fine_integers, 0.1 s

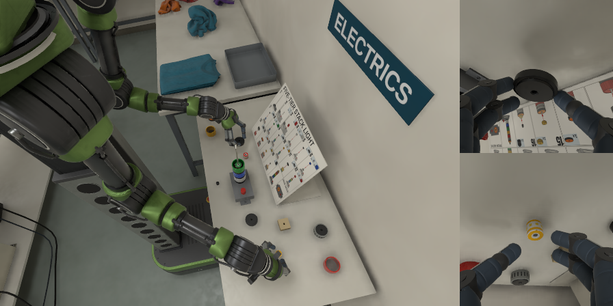R 406 -375 63, 34 30 -89, -53 84 8, 34, tips 0 -26 145, 12 25 147, -12 25 147. L 389 139 70, 27 -40 -88, 73 68 -8, 41, tips 0 29 145, 12 -33 147, -12 -26 146. Base. Camera 301 -519 947, 3 56 -83, 98 -18 -9
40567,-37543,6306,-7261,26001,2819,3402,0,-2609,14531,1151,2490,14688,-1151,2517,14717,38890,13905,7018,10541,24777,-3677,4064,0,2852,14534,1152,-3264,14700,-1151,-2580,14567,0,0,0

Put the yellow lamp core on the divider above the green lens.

40564,-37534,6305,-7260,26004,2821,3408,0,-2616,14527,1152,2499,14682,-1151,2469,14708,38082,10663,12620,10648,25084,-3554,2572,0,2673,14440,1152,-2889,14644,-1151,-2555,14560,5,-3,0
